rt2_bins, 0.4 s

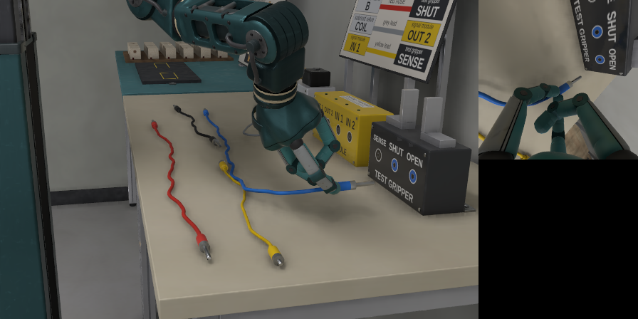R 375 -320 871, 59 -7 -80, 48 -77 42, 11, tips 0 -7 147, -19 -11 99, -12 7 151. Base. Camera 65 -1067 1145, 21 93 -29, 98 -22 1

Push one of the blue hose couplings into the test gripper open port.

0 139 128 130 129 132 132 255 128 128 128 128 128 128 128 128 128 128 128 128
